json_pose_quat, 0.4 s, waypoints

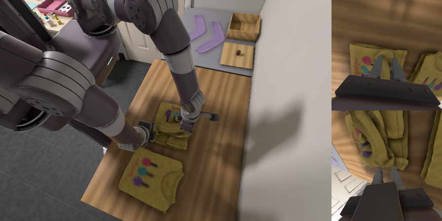R 315 -40 74, 0 53 -85, 0 -85 -53, 26. L 474 10 90, 1 -1 -100, -5 -100 1, 27. Base. Camera 505 -254 728, -22 44 -87, 94 33 -7
{"right": {"position": [0.315, -0.040, 0.074], "rotation": [0.273, -0.962, -0.001, 0.001], "gripper": 0.026}, "left": {"position": [0.474, 0.010, 0.090], "rotation": [0.005, 1.000, -0.025, 0.004], "gripper": 0.027}, "base": [0.000, 0.000, 0.000]}

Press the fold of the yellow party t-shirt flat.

{"right": {"position": [0.318, -0.020, 0.095], "rotation": [0.240, -0.971, 0.000, 0.004], "gripper": 0.023}, "left": {"position": [0.478, 0.049, 0.108], "rotation": [0.003, 1.000, -0.011, 0.005], "gripper": 0.020}}
